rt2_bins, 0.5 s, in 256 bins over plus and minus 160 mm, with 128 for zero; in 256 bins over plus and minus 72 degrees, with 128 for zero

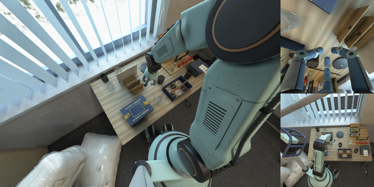R 394 109 111, 11 0 -99, 86 50 10, 25, tips 0 -21 147, 18 10 146, -18 10 146. Base. Camera 35 205 691, 42 -3 -91, -7 -100 0

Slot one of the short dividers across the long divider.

0 134 178 120 127 139 129 210 128 128 128 128 128 128 128 128 128 128 128 128
